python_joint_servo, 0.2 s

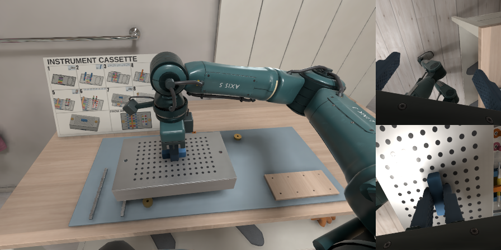R joints 84 34 -77 113 -90 101 3, 392 -99 972, -1 0 -100, 97 -24 -1, 16. L joints 113 101 -102 127 -87 101 -101, 287 423 982, 1 1 -100, 79 -62 0, 110. Torso joints 373. Base. Camera 109 -30 1310, 71 -27 -65, -35 -94 0
right.servo_j([1.469, 0.590, -1.348, 1.980, -1.577, 1.757, 0.055])
right.gripper.move(0.016)
left.servo_j([1.975, 1.760, -1.774, 2.220, -1.524, 1.769, -1.767])
left.gripper.move(0.110)
torso.move(0.373)
base.move(0.000, 0.000, 0.000)

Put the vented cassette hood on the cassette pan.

right.servo_j([1.480, 0.610, -1.338, 1.922, -1.573, 1.767, -0.020])
right.gripper.move(0.000)
left.servo_j([1.967, 1.758, -1.753, 2.219, -1.514, 1.779, -1.765])
torso.move(0.370)
